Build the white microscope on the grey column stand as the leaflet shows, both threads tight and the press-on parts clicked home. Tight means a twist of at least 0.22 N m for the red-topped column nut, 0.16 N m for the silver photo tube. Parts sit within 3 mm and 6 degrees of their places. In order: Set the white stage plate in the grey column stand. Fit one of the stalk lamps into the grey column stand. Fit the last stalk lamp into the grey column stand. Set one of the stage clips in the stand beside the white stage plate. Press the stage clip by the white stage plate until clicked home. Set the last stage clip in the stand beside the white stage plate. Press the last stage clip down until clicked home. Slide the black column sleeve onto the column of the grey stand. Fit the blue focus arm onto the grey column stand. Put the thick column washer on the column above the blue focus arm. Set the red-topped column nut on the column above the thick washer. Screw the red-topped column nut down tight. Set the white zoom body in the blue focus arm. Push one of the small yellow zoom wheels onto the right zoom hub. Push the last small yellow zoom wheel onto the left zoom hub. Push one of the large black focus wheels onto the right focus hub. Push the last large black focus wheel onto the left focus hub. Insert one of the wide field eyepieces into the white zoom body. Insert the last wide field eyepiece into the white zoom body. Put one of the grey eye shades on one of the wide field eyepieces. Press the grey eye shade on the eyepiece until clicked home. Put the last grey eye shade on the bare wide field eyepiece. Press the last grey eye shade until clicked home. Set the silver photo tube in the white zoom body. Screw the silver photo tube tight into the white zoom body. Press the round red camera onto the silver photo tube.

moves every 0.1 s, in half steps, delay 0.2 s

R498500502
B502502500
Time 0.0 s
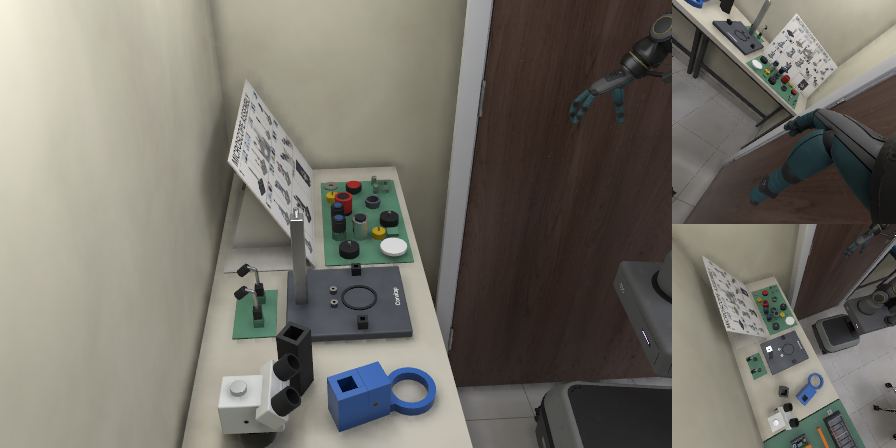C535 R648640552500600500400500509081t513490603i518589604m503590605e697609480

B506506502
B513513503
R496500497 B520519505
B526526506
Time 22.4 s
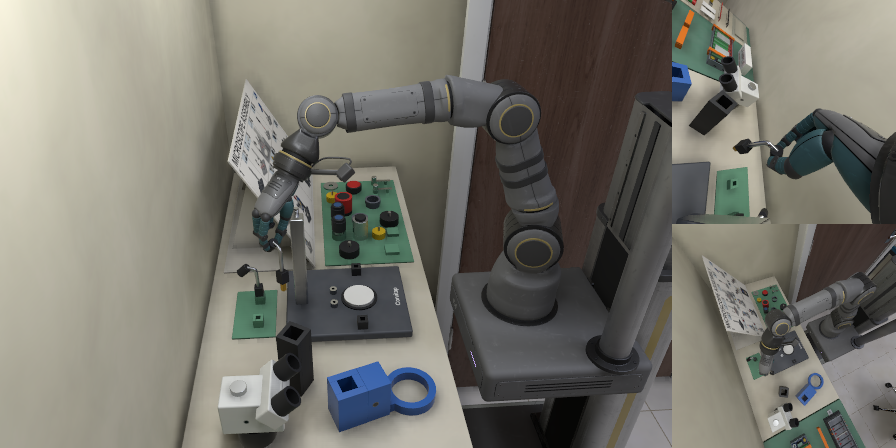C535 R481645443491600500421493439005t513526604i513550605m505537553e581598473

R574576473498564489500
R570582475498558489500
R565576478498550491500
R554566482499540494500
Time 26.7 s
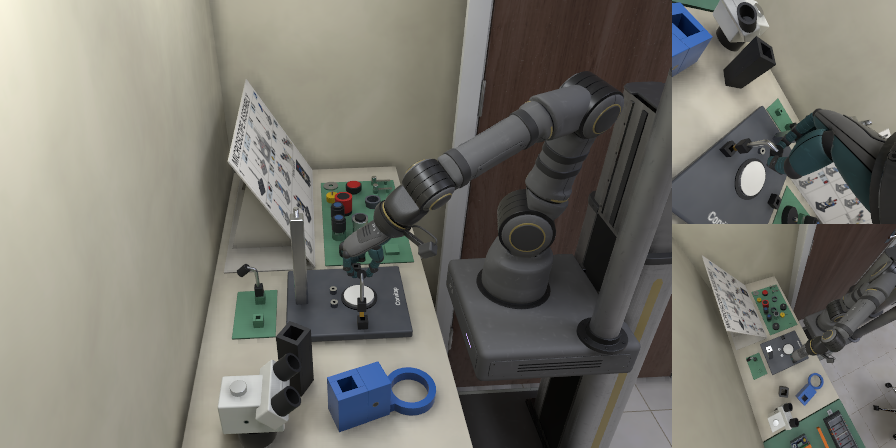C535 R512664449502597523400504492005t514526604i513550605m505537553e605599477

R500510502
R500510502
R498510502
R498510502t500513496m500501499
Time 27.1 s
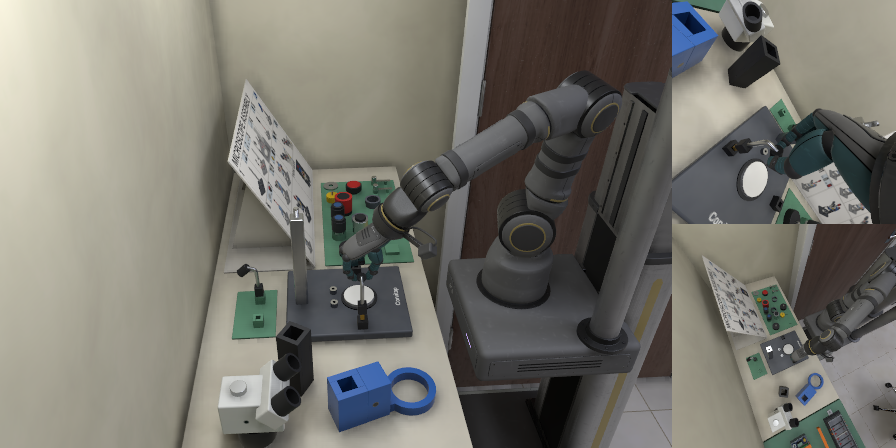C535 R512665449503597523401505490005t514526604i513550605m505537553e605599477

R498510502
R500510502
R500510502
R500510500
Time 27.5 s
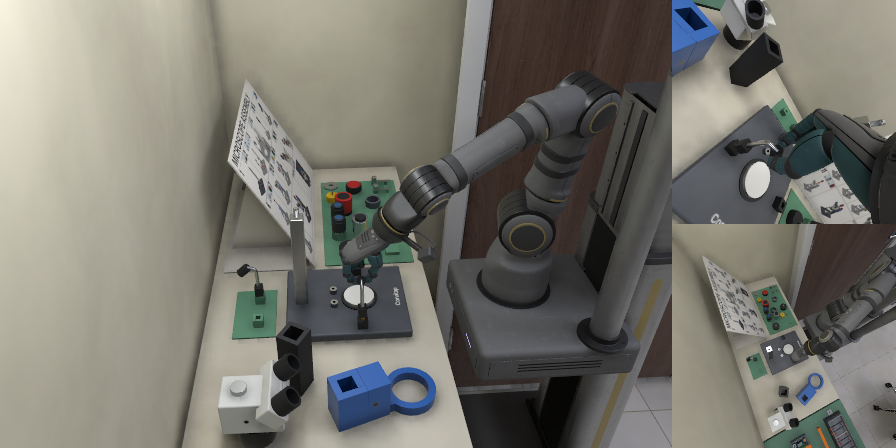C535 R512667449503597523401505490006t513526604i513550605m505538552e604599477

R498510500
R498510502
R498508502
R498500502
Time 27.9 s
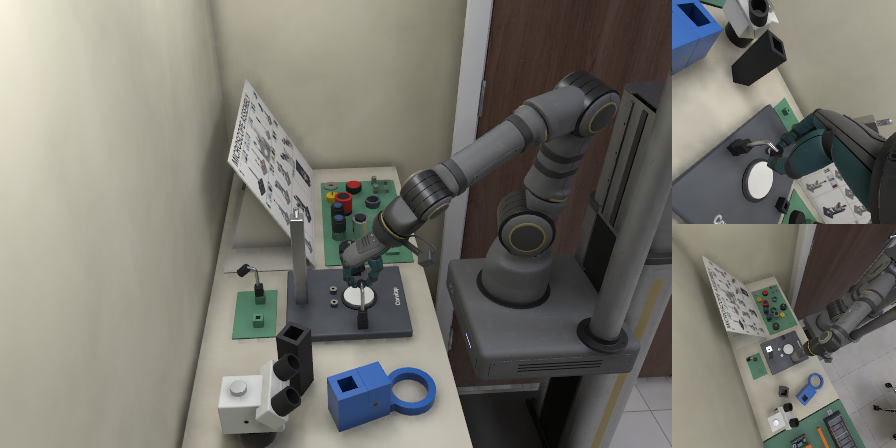C535 R512669449503597523401505490005t513526604i513550605m505538552e604599477

hold
hold
R500500502
hold
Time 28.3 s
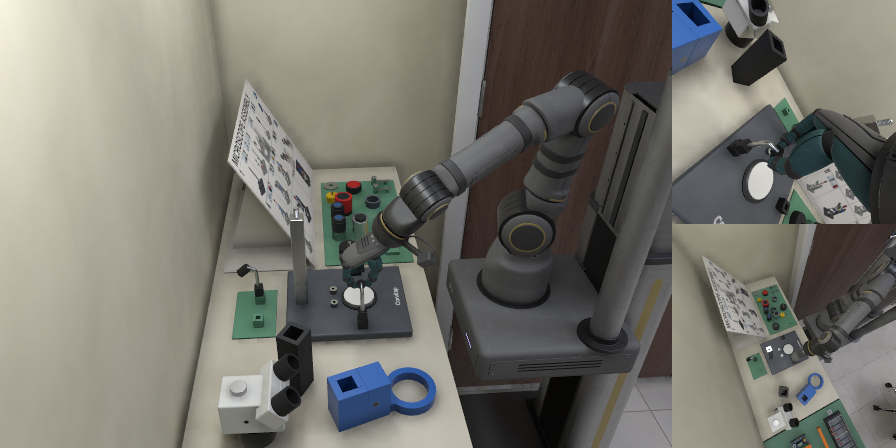C535 R512669449503597523401505490005t512526604i513550605m505538552e603599477

hold
R500498502t502512496i502489496
Rt501505499i501495499
Rt499500500i500501500
R498494500t499499500
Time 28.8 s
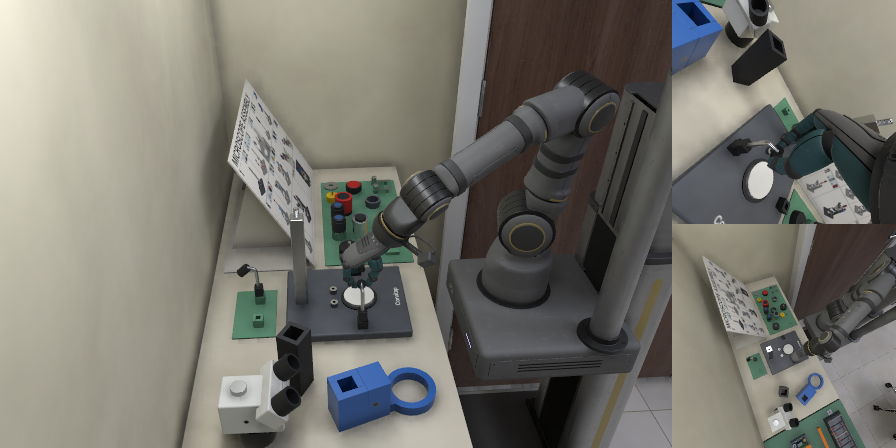C535 R512669449503597523401505490006t513526604i513550605m505538552e604599477

R497472495t500498500i500501500
R496446489t500498500i500502500
R494420487500506502500t500496500i500504500
R490404488499514506500t500493500i499509500m500499504
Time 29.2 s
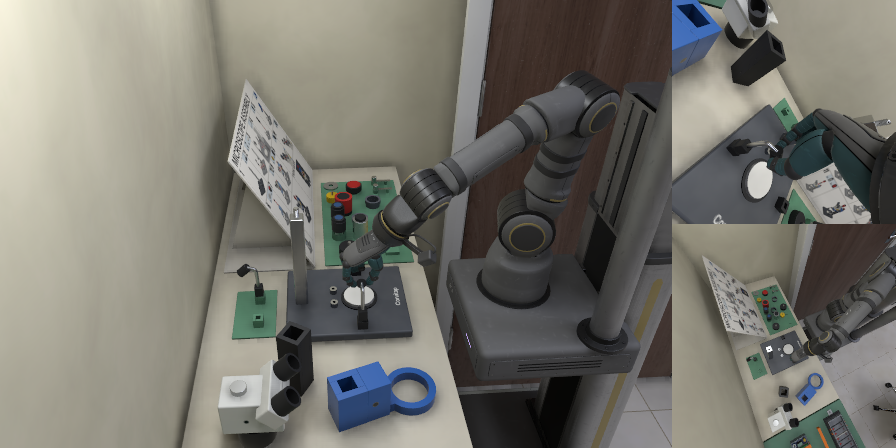C535 R512666449503597523401505490009t512524604i513552606m505538552e604599477

R474382499495534513500t500494500m500499503
R455368512492552521500m500499507
R430376525487572526500i500502500m500499506
R411396538484582530500m500500505
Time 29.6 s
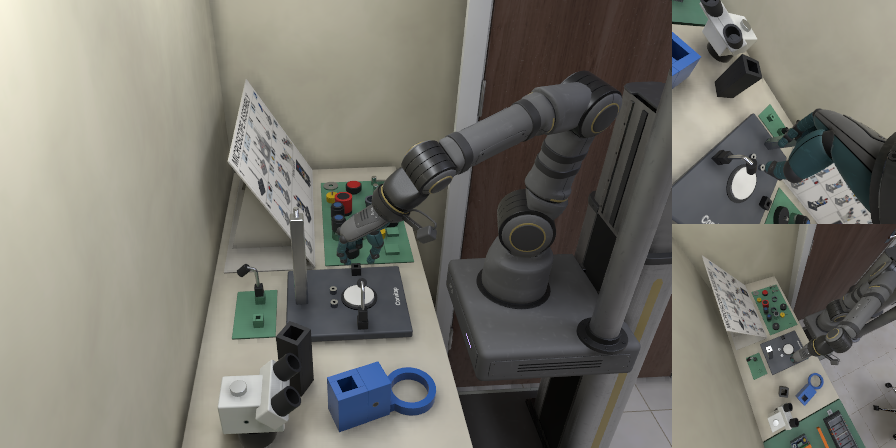C535 R509648447501598521400500503018t512518604i512560606m505537555e603599477

R397432548482588531500m500500502
R390462554478590530500m500500502
R385502558476592528500
R386534556475592526500
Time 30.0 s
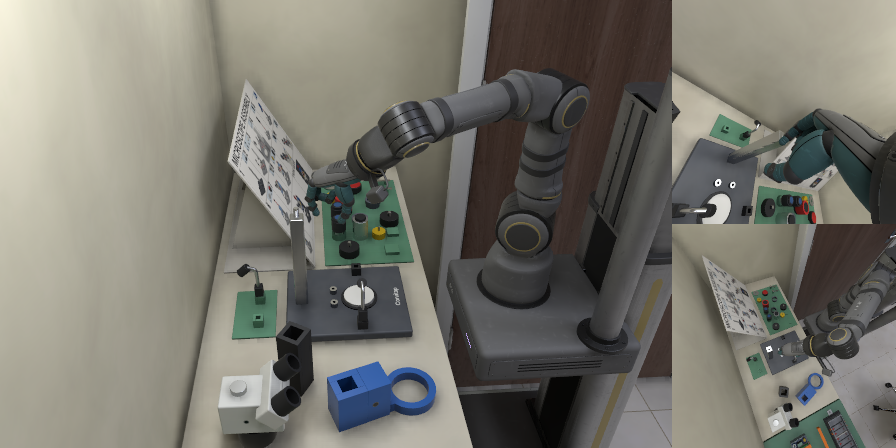C535 R492630454491599511418486556020t512517604i513562606m505536561e582598482

R388574552475590524500
R397604548474584521500
R413628540474574518500
R431636530477562514500
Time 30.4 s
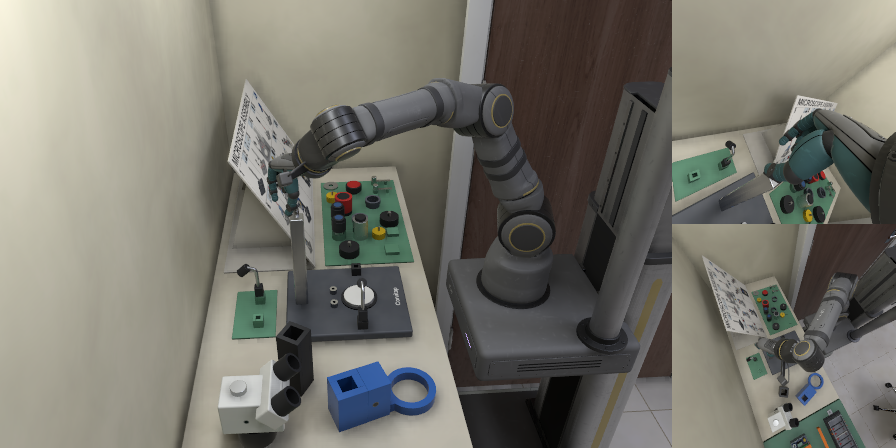C535 R474638462482598504457489589019t512517604i513562606m505536562e556609484

R454622518484542511500
R472596507491524506500
R487554504495510503500
R496524501
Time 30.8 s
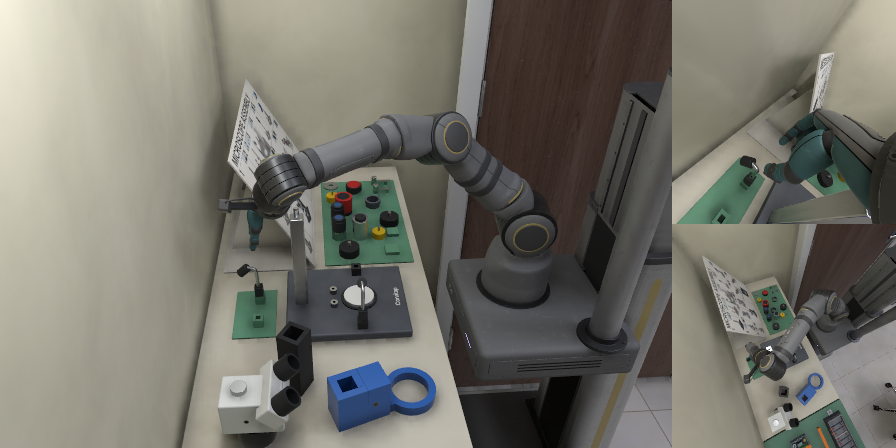C535 R462660467475597499491499600019t512517604i513562606m505536562e545618482

hold
R500500500500500500500
hold
hold
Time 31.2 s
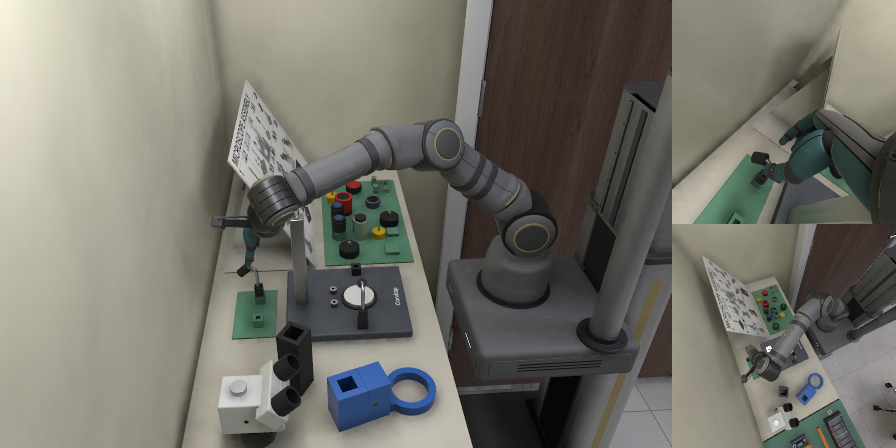C535 R461665467474597498494500600019t512517604i513562606m505536562e544619482

R492514500500502498500
R486528499501502494500e475530493
R482540499501502494500
R486540499
R492528500
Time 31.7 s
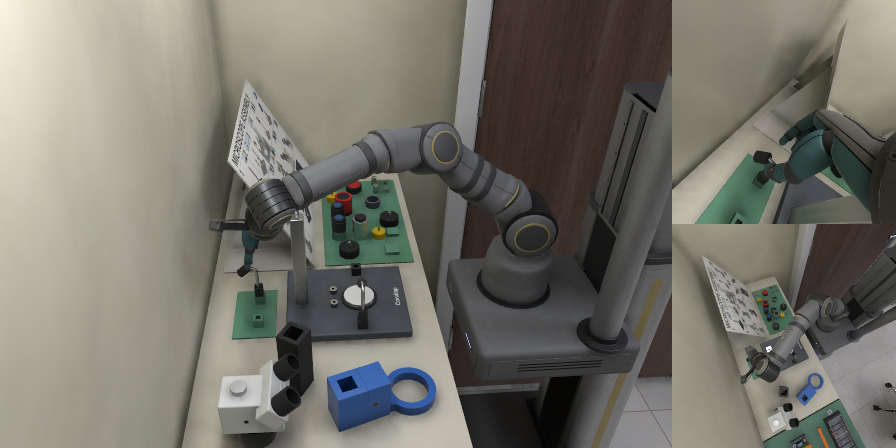C535 R459669466477597499495500600019t512517604i513562606m505536562e541623481

hold
hold
Rt500503500i500496500
Rt500505500i500494500
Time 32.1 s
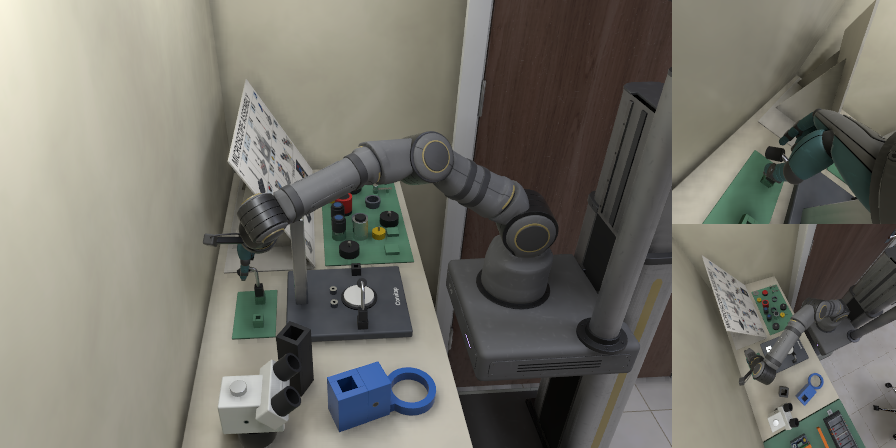C535 R458673466477597499495500600019t512517604i513562606m505536562e540625481

Ri500494500
Rt500504500i500493500
Rt500504500i500494500
Rt500504500i500493500
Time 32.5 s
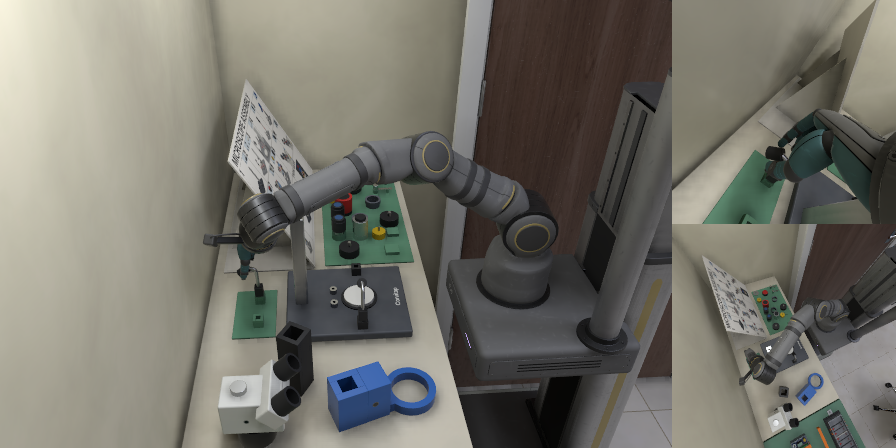C535 R458673466477597499495500600012t512521604i513556606m505536562e540625481

Rt500504500i501493500
Rt500504500i500498499
Rt500504499i501494498
Rt501509497i502489496m500500498
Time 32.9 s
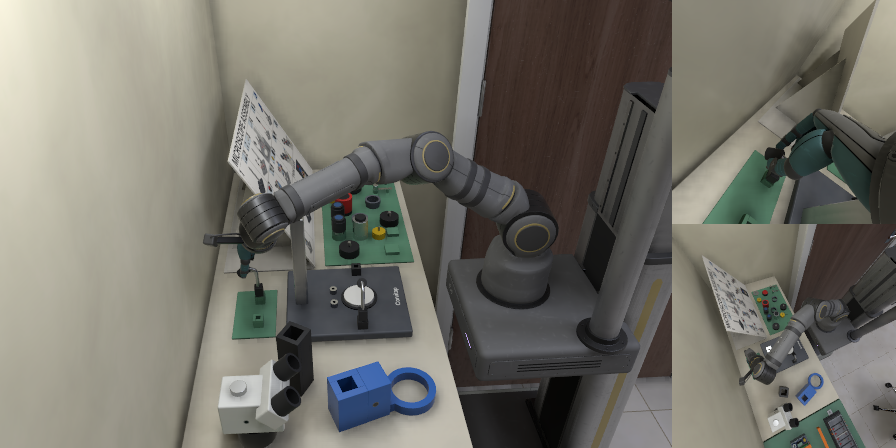C535 R458673466477597499495500600007t512524605i513550606m505536562e540625481

Rt502513495i503485494m500500497
hold
Rt501514496i502486495m500500497
Rm500500497
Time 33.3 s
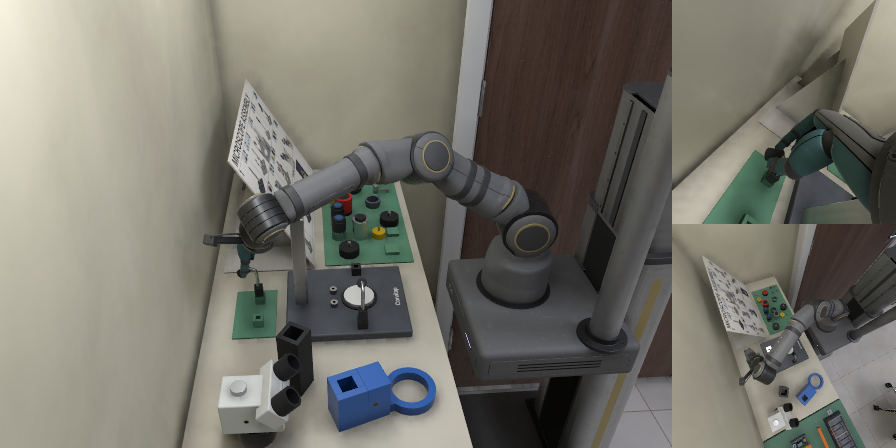C535 R458673466477597499495500600005t513525604i514548605m505536560e540625481

hold
hold
Rt502514496m500500497
hold
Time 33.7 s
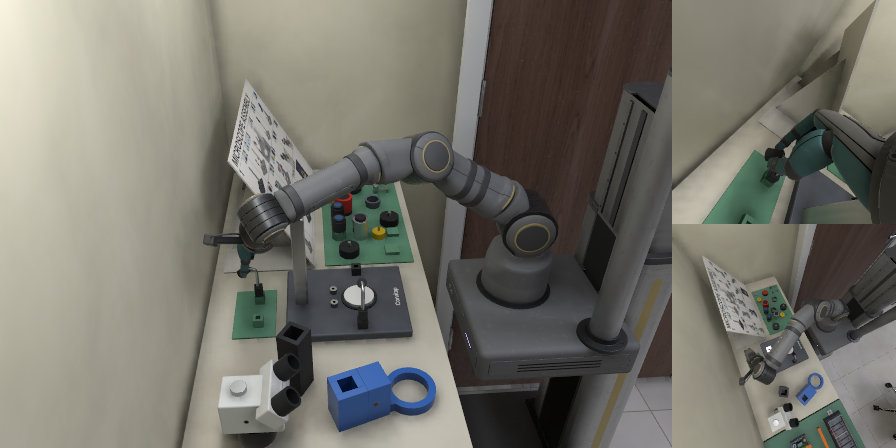C535 R458673466477597499495500600005t512525604i513548606m505536557e540625481

hold
Rm500501498
hold
R502500502
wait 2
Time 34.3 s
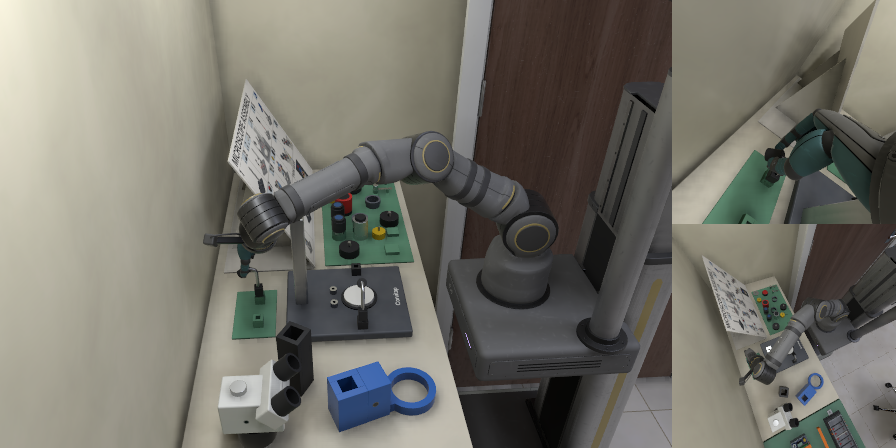C535 R458673466477597499495500600006t512525604i513548606m505538553e540624481

R500500500
hold
hold
R500474502
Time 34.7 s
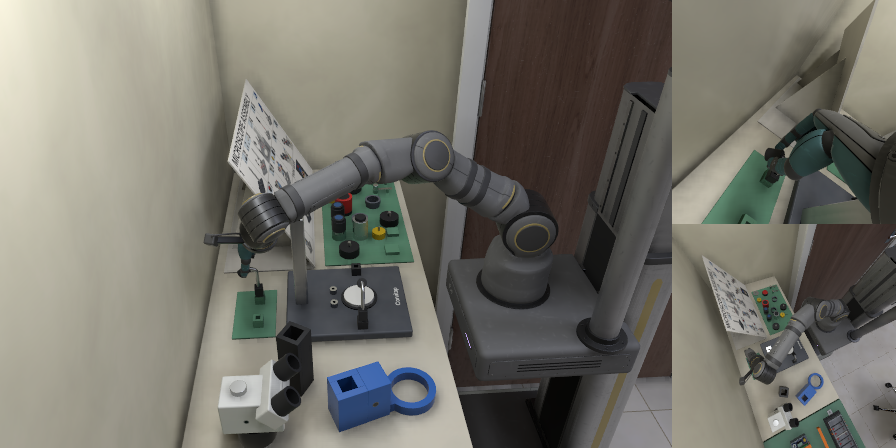C535 R458673466477597499495500600006t512525604i513548606m505538553e540624481

R502442502500496500500
R511402504500482498500
R525380507501466494500
R548366513503448493500e572424540
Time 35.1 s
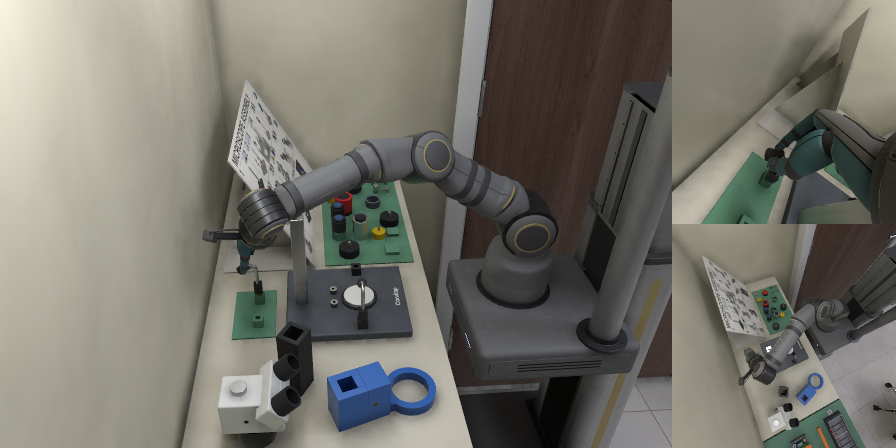C535 R458667466477597499494500600006t512525604i513549606m505538553e542622481

R570366519503436493500
R591378523501426492500
R603400524501420492500
R600434521500426492500
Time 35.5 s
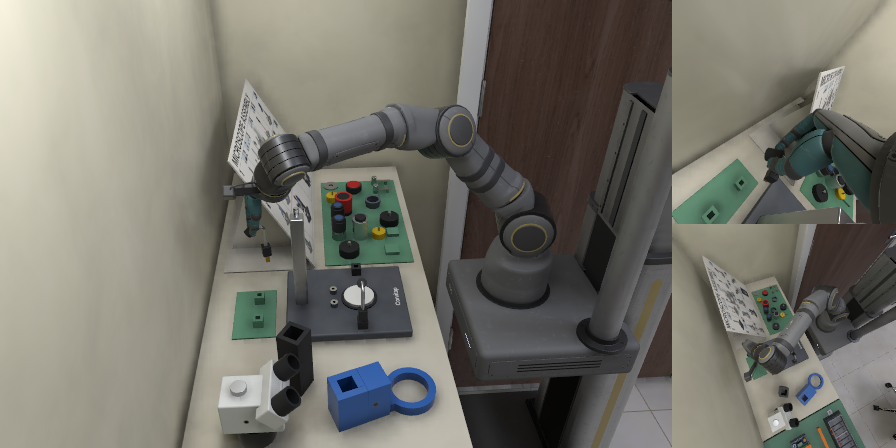C535 R467644468482598494462499593006t512525604i513549606m505538553e559607489

R588466517499436494500
R574490516499446496500
R568500517498448498500
R572510518496446499500
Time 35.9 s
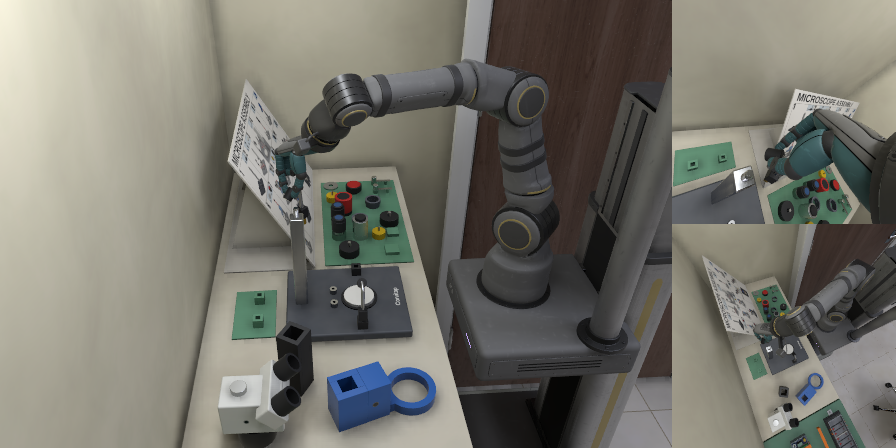C535 R485633472490599488426501568005t512525604i513549606m505538553e588598480

R576522518494442499500
R578544519492438500500
R576568518492436500500t503514496m500500499
R566598517490436500500
